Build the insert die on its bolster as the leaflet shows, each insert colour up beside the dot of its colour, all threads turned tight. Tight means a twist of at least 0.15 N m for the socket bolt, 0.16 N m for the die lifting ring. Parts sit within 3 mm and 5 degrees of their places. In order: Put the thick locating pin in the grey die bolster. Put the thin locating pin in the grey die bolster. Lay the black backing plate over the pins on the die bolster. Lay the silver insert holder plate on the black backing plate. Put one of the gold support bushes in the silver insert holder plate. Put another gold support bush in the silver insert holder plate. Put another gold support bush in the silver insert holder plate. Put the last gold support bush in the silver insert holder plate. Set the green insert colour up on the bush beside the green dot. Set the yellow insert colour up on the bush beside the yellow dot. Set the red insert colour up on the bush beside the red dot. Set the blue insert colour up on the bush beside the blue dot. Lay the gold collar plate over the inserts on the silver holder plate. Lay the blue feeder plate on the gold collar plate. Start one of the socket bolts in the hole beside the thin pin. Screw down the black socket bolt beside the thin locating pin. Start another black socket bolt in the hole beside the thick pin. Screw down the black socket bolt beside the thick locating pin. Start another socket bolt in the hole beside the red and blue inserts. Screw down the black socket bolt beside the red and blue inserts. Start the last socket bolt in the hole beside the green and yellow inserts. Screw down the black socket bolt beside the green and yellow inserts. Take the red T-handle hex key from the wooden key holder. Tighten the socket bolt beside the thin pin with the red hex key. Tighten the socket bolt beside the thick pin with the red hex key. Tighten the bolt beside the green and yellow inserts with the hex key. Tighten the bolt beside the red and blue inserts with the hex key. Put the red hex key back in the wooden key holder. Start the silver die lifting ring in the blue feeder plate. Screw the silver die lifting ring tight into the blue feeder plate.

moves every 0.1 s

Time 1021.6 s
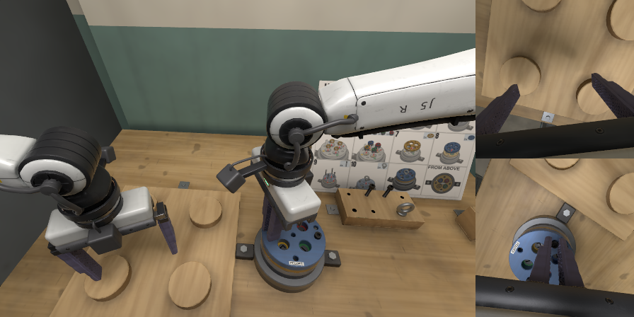C543 R516602306500600500475500597012e587513292 L452611295500600500593500536128e380531275

hold
hold
hold
hold
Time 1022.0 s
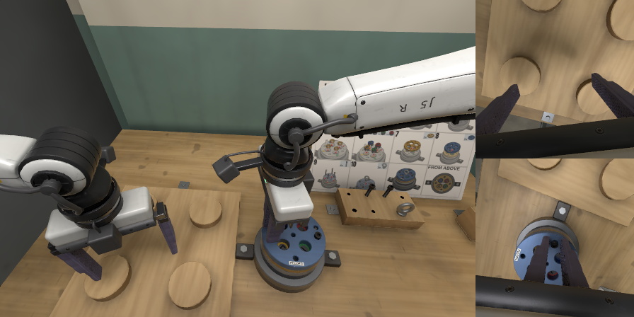C543 R516602306500600500486500599020e587513292 L452611295500600500593500536128e380531275

hold
hold
R500500500500475500500e501501500
R500500500500451500500
R500500500500442500500
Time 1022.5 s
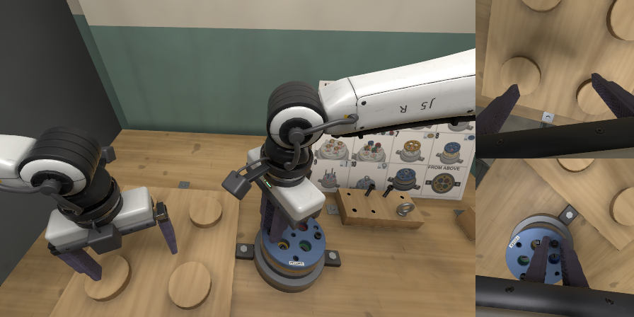C543 R516602306500600500442500582020e587514292 L452611295500600500593500536128e380531275

R500500500500441500500
R500500500500441500500
R500500500500441500500
R501500500500441500500e501505501
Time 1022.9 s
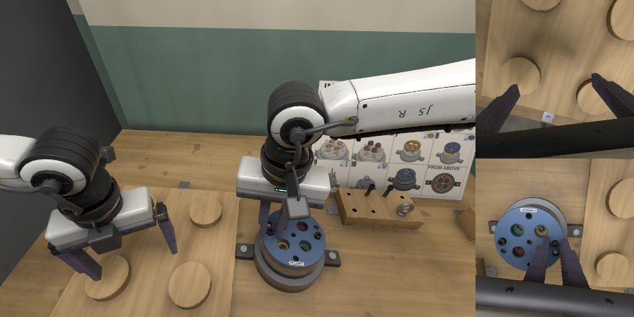C543 R516602306500600500400500506020e589518293 L452611295500600500593500536128e380531275

R500500500500441500500
R500500500500441500500
R500500500500440500500
R500500500500440500500
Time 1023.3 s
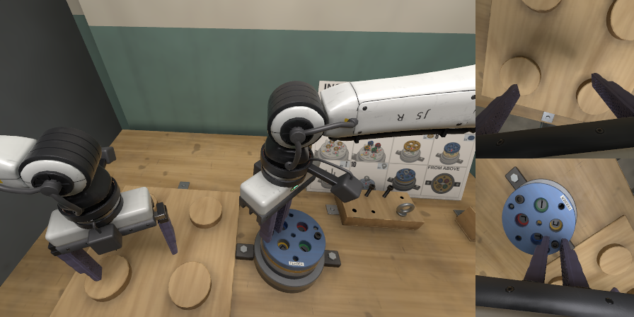C543 R516603306500600500433500426020e589521293 L452611295500600500593500536128e380531275

R500500500500441500500e502503500
R499500500500441500500
R500500500500441500500
R500500500500441500500
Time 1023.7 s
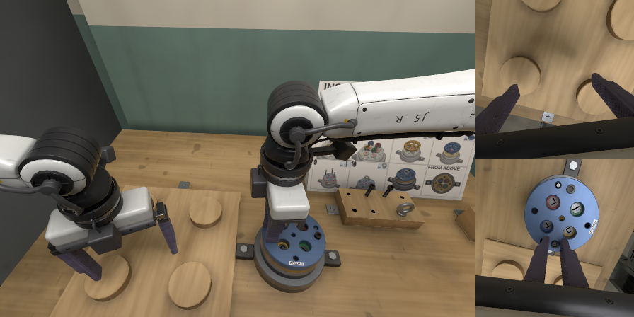C543 R516602306500600500516500401020e590523294 L452611295500600500593500536128e380531275

R500500500500441500500
R500500500500441500500e501502500
R500500500500441500500
R500500500500441500500
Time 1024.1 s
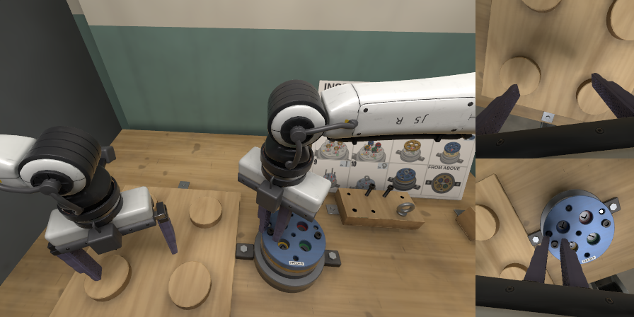C543 R516602306500600500587500450020e590525294 L452611295500600500593500536128e380531275

R500500500500441500500
R500500500500441500500
R500500500500441500500e501502500
R500500500500441500500
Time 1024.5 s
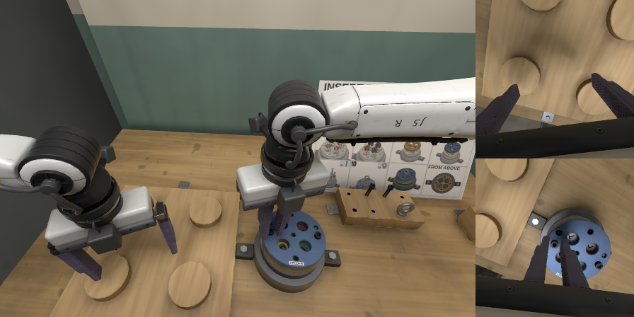C543 R516602306500600500593501536020e590527294 L452611295500600500593500536128e380531275

R500499500500441499500
R500500500500440500500
R500500500500444500480
R501500500500466500500e500499500
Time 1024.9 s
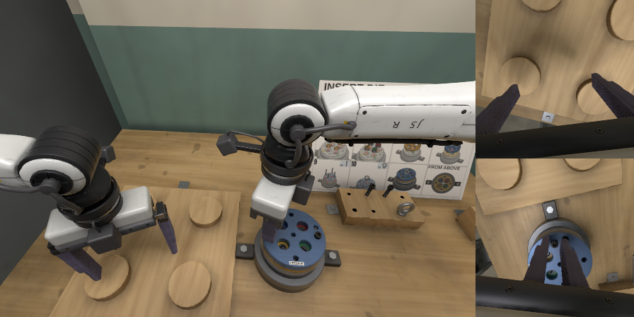C543 R516602306500600499536500593020e590530294 L452611295500600500593500536128e380531275

R500500500500488500500
hold
hold
hold
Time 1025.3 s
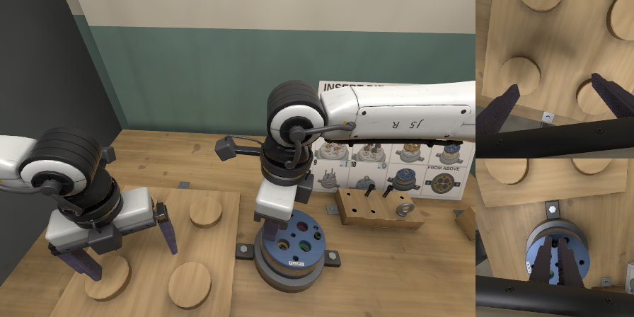C543 R516602306500600499532500595012e590529294 L452611295500600500593500536128e380531275

R500500500501504500500
R500500500500525500500
R500500500500547500500
R500500500500557500500
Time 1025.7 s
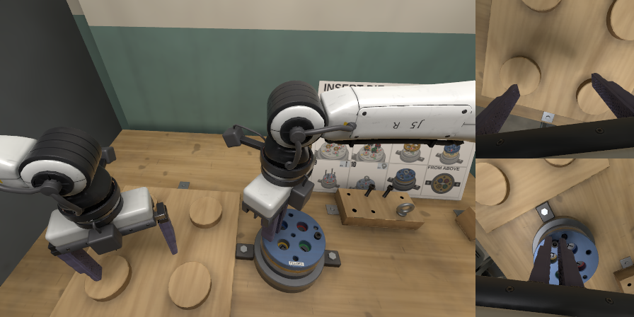C543 R516602306500600500564500577012e590529294 L452611295500600500593500536128e380531275

R500500501500559500500e501494499
R500500501500559500500
R500500501500559500500
R500500501500560500500
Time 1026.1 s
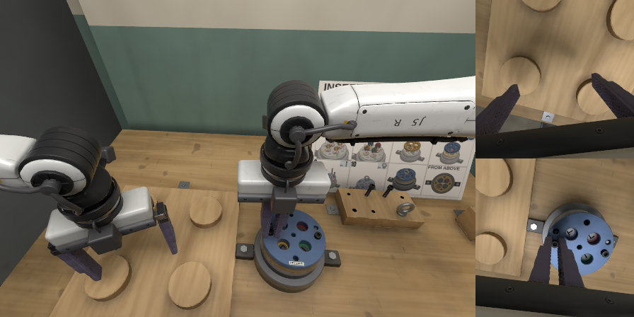C543 R516602306500600500599500487012e590527294 L452611295500600500593500536128e380531275

R501500501500560500500
R501500501500559500500e500493499
R501500501500559500500
R501500501500559500500
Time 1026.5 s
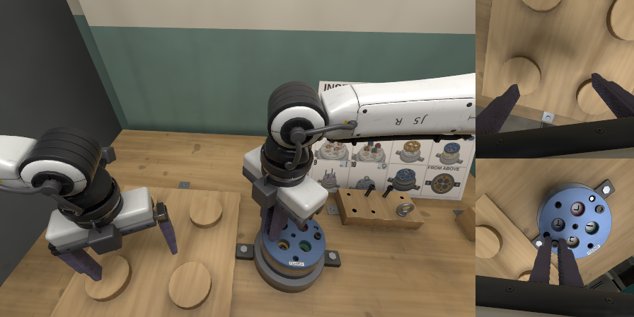C543 R516603306499600500552500415012e590525294 L452611295500600500593500536128e380531275

R501500501500559500500
R501500500500559499500e499492499
R501500500500559499500
R501500500500560499500
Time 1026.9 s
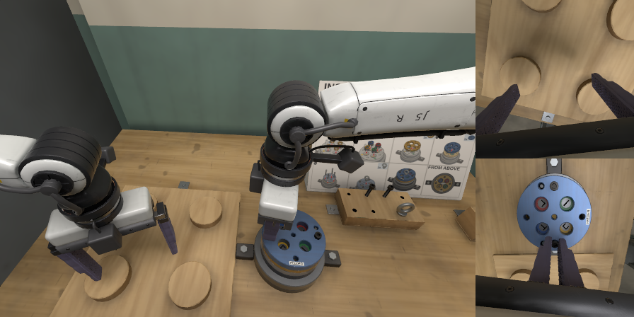C543 R516602306500600500466500406012e590523293 L452611295500600500593500536128e380531275

R501500500500560500500
R501500500500559500500
R501500500500559500500e497492499
R501500500500559500500
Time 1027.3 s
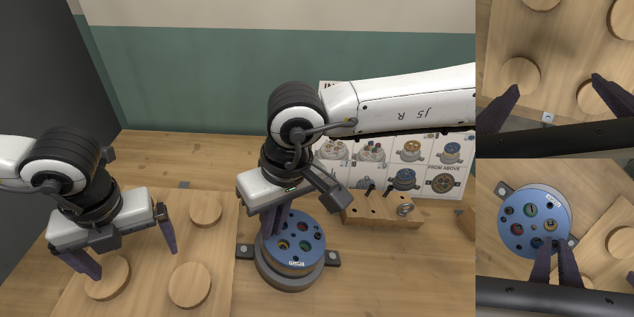C543 R516602306500600500405500468012e589520293 L452611295500600500593500536128e380531275

R501500500500559500500
R501500500500559500500e496492499
R501500499500559500500
R500500500500559500500
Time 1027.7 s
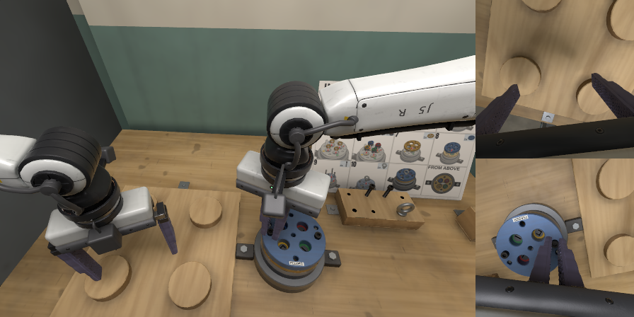C543 R516602306500600501415500553012e588517292 L452611295500600500593500536128e380531275

R500500500499559500500e498490498
R500500500500559500500
R500500500500555500510
R500500500500535500508
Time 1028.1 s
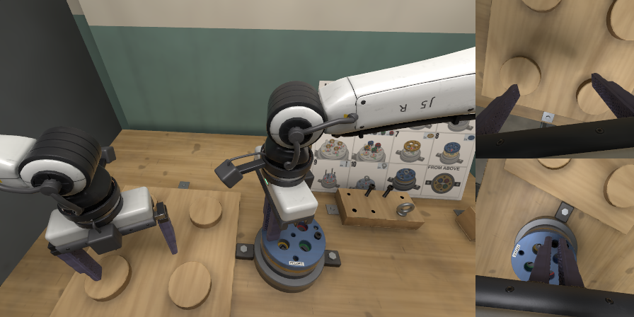C543 R516602306500600500482500598012e587513292 L452611295500600500593500536128e380531275

hold
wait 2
R500500500500500500500
hold
hold
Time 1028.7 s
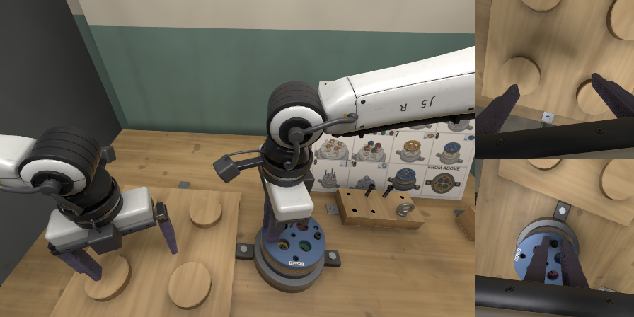C543 R516602306500600500486500599020e587513292 L452611295500600500593500536128e380531275

R500492500500500500508
R502484500500498500500
R509484505500490500500
R519489510500480500500
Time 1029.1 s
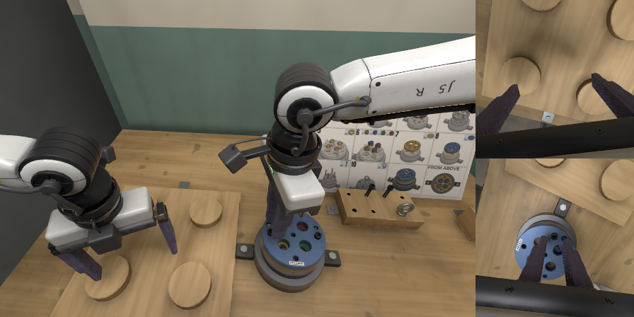C543 R519597307500600500476500597028e589511290 L452611295500600500593500536128e380531275

R533496518500467500500
R545502523500455500500e536522488
R549506525500451500500e537527486
R549507525500450500500
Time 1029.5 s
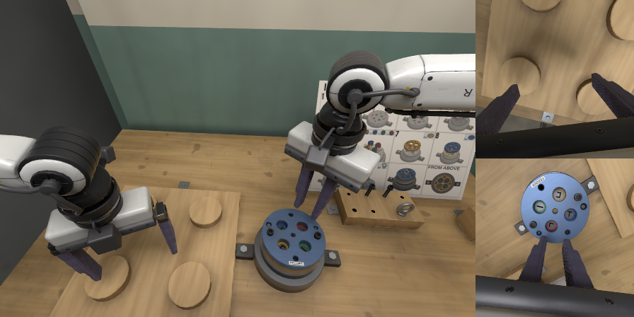C543 R538598317499600500422500562028e603519285 L452611295500600500593500536128e380531275

R548508525500450499500
R547508525501450499500
R548509525501450500500
R548508525501450500500
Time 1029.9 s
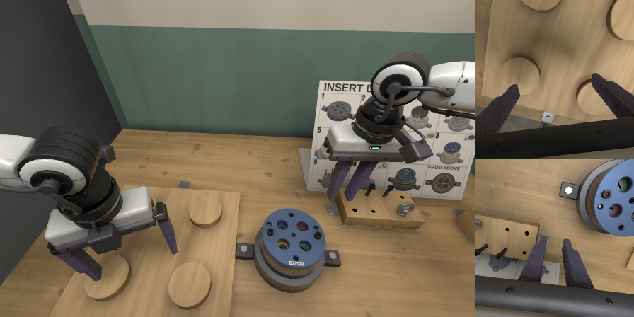C543 R559601328499600500400499492028e614526278 L452611295500600500593500536128e380531275

R547507525501451499500e511505490
R547505525501451499500
R546504524500452500500
R537504519500461500500
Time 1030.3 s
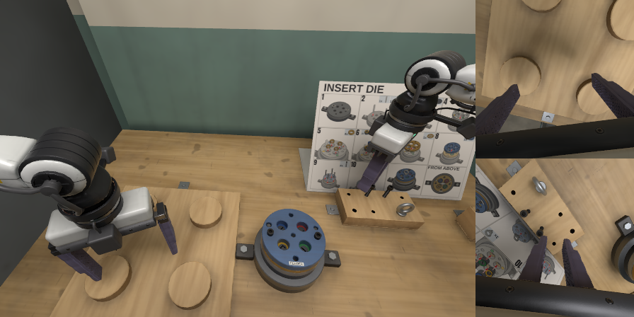C543 R579604339499600499429499429028e618529275 L452611295500600500593500536128e380531275

R525503513501473499500
R512501507501486499500
hold
R500500501500499500500
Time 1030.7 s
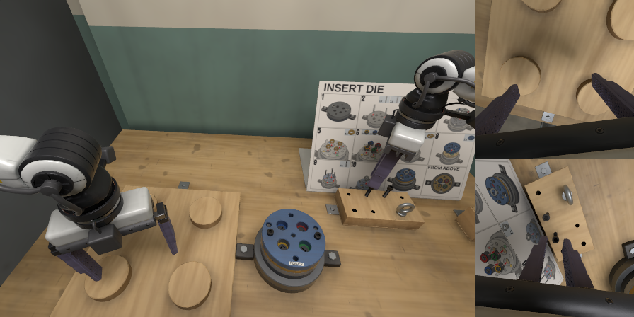C543 R584605341500600500443500418028e618530275 L452611295500600500593500536128e380531275

R500500500
hold
hold
R500505499
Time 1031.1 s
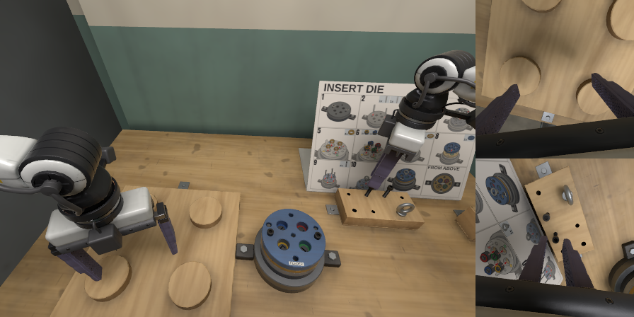C543 R584605341500600500444500417028e618530275 L452611295500600500593500536128e380531275

R500510498
R500512498
R500511499500500500472
R500507500
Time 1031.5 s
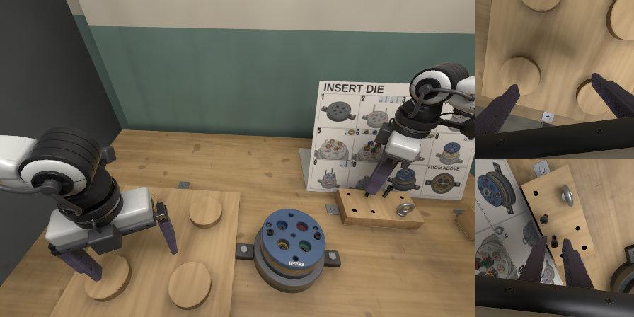C543 R584610341500600500444500417028e618532275 L452611295500600500593500536128e380531275

hold
hold
R500500500
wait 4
R500492500
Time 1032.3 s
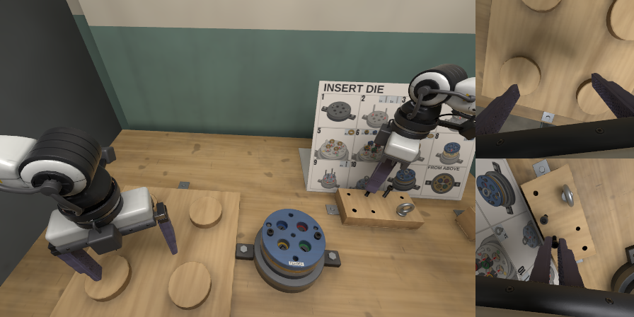C543 R584610341500600500444500417012e618532275 L452611295500600500593500536128e380531275

R500482500
R499468500500499500500
R497457499500496500500
R491453496500485499500e497480499
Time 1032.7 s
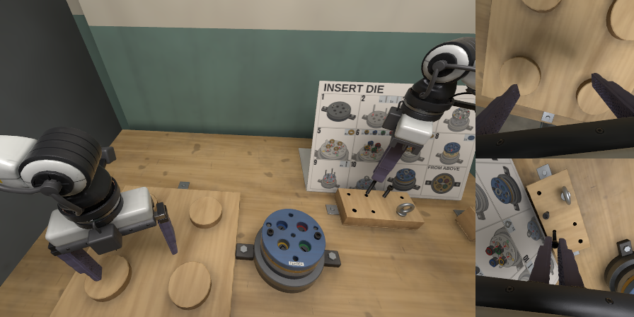C543 R584597341499600500446500416012e619528274 L452611295500600500593500536128e380531275

R483456493500473499500e494480502
R475467489499461500500e494487503
R469480487499452500500e494492504
R467492486500447500500e494496505
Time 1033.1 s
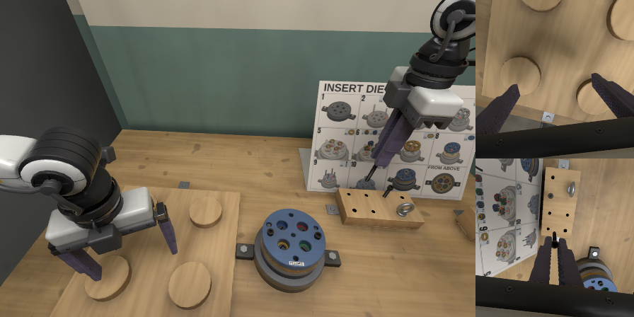C543 R573582336500600500499500400012e616521275 L452611295500600500593500536128e380531275

R467498486500446500500
R466500485499447500500
R466500485499447500500
R467500486499446501500
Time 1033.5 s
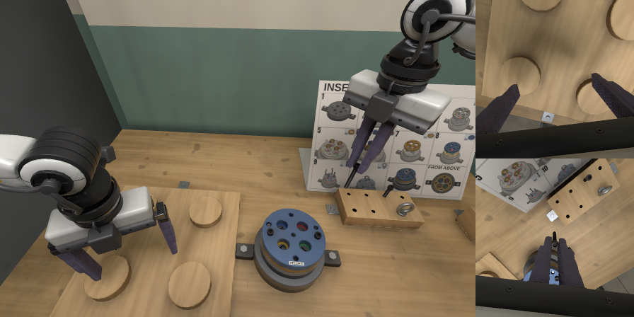C543 R559581330501600500572500430012e613521278 L452611295500600500593500536128e380531275

R467501486499446501500e489499510
R466500486500446500500e487498511
R466500486500447500500e486498511
R467500485500447501500
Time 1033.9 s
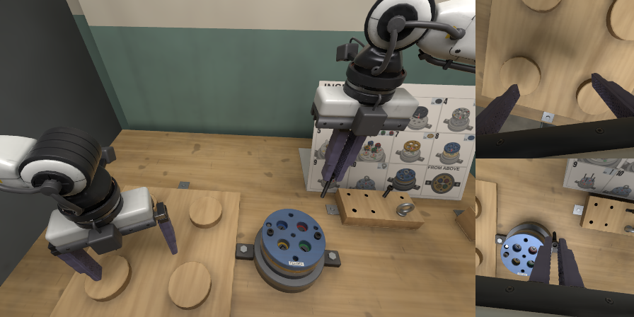C543 R544582323500600500600500505012e607521283 L452611295500600500593500536128e380531275

R467500486500447501500
R470501487500451500500
R474503489500458500500
R482506492500471500500
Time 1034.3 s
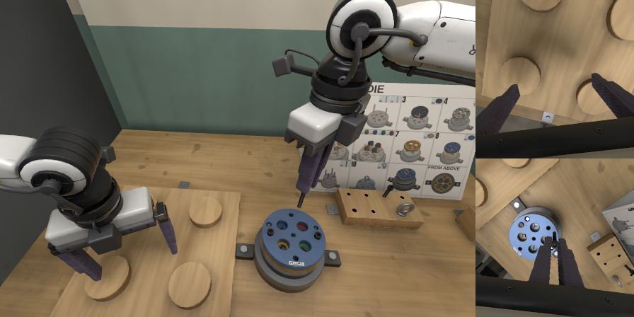C543 R531582318500600500571500570012e600523288 L452611295500600500593500536128e380531275

R491510496500485500500
R497508499500494501500
hold
R500500500500500500500
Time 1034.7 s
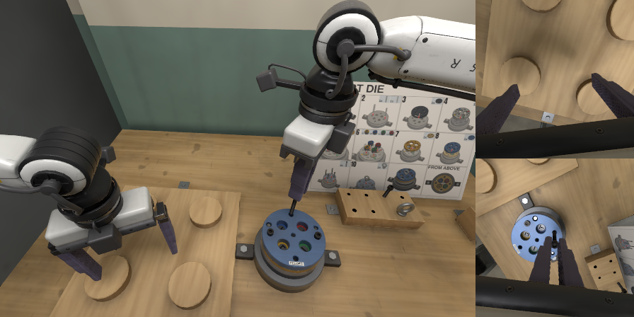C543 R528585317499600500560500580012e599524289 L452611295500600500593500536128e380531275

hold
R500500500
hold
R500500500500499500500
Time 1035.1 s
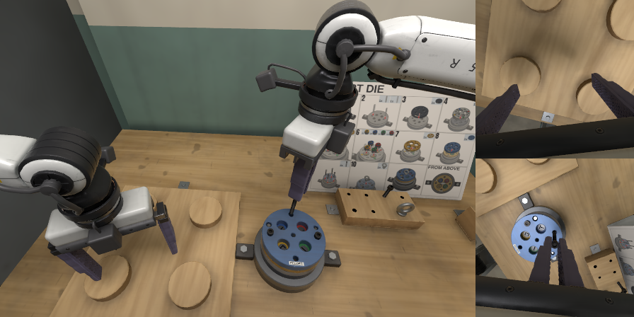C543 R528585317500600500560500580012e598524289 L452611295500600500593500536128e380531275

R500500500500496500500
R500501500500493500500
R500503500500492500500
R500507499500493500500
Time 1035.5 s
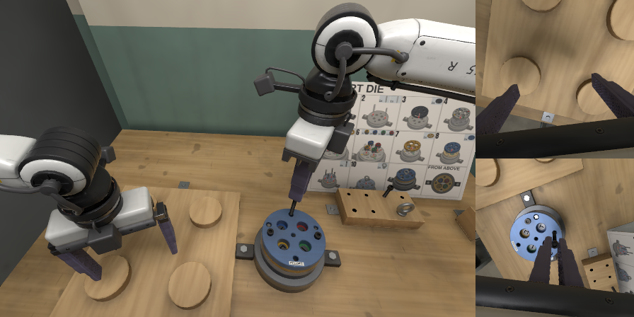C543 R528586317500600500552500586012e598525290 L452611295500600500593500536128e380531275

R500513499
R500518500500499500500e502506500
R501521501e500507501
R500521500e500508501
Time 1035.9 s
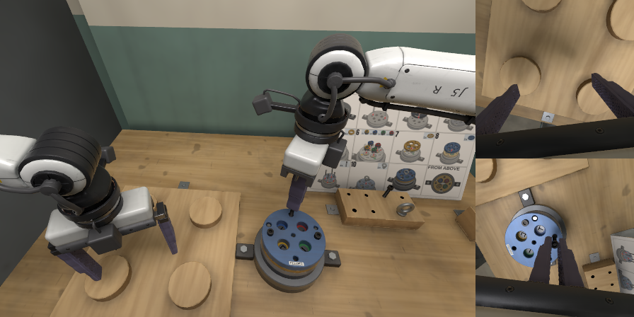C543 R529594316500600500550500587012e599528290 L452611295500600500593500536128e380531275

R500520500
R500519500
R501515500
R500509500
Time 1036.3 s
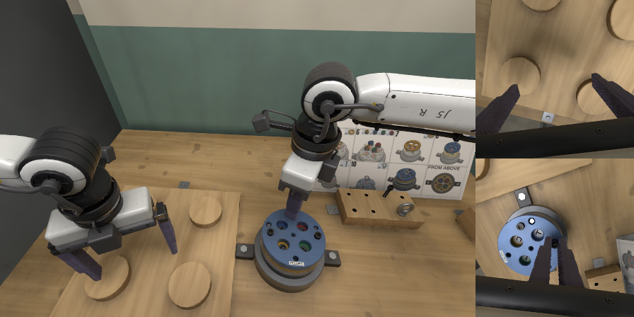C543 R529601316500600500550500587012e599532290 L452611295500600500593500536128e380531275

R500504500
hold
hold
R500501501500525500500
R500501501500550500500
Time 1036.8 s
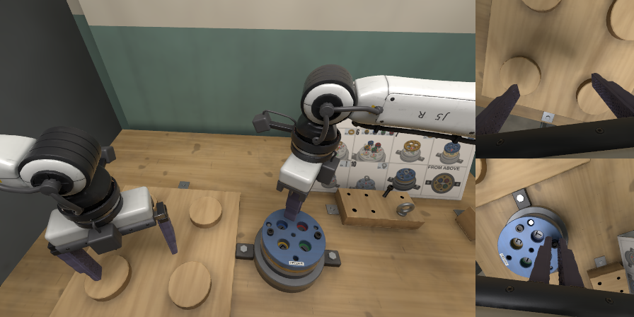C543 R529602316500600500562500579012e599532290 L452611295500600500593500536128e380531275

R500501501500559500500
R500501501500559500500e499495500
R500501501500559500500
R500501501500560500500
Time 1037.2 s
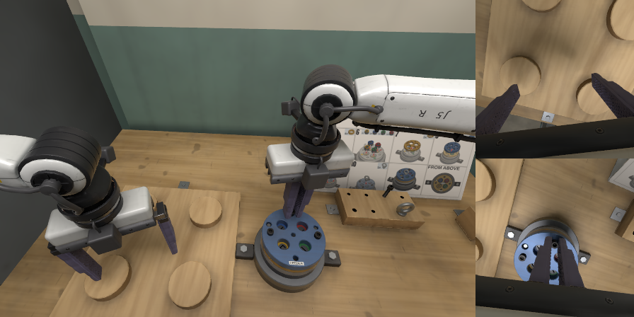C543 R529602316500600500600500502012e599531290 L452611295500600500593500536128e380531275

R500501501500560500500
R501501501500560500500
R501501501500560500500
R501501501500560500500e499496500
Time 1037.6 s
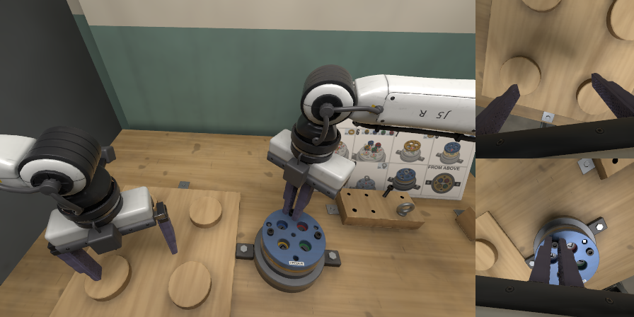C543 R529602316500600500564500424012e599530290 L452611295500600500593500536128e380531275

R501501501500560500500
R501501500500560500500
R501501500500560500500e499497500
R501501500500560500500
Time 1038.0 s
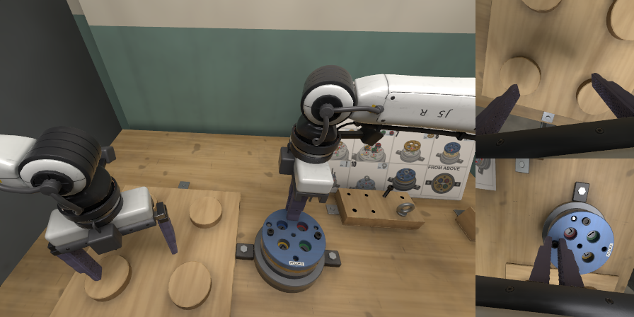C543 R529602316500600500480500402012e599529290 L452611295500600500593500536128e380531275

R501501500500560500500
R501501500500559500500e498494500
R501501500500559500500
R500501500500559500500
